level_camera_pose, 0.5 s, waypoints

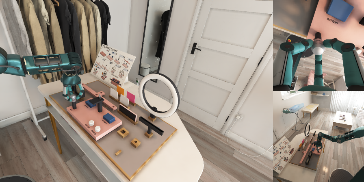R -306 472 668, 0 100 -1, 65 -1 -76, 27, tips 0 -23 152, 18 11 152, -19 11 152. Base. Camera 595, 6 51 86, 99 -11 0
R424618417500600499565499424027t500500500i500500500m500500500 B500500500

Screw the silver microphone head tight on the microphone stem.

R423618417499600500463499407012t500501499i498499499m502498499
